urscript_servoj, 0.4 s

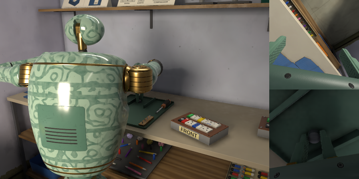R joints 101 10 -110 44 129 -88 8, 670 -144 24, 0 0 -100, -77 64 0, 25. L joints 83 74 -65 120 128 -119 108, 438 351 125, -1 0 -100, -37 93 0, 110. Torso joints 213. Base. Camera -817 -398 595, 93 18 -31, 18 -98 -2
servoj([1.7656, 0.1746, -1.9126, 0.7605, 2.2450, -1.5424, 0.1439]) # right
rq_move(198) # right
servoj([1.4518, 1.2888, -1.1422, 2.1016, 2.2388, -2.0853, 1.8782]) # left
rq_move(0) # left
set_torso([0.213])
set_base([0.000, 0.000, 0.0000])

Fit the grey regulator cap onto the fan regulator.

servoj([1.8093, 0.2013, -1.9007, 0.8146, 2.2640, -1.5841, 0.1836]) # right
rq_move(220) # right
set_base([0.000, 0.000, -0.0004])
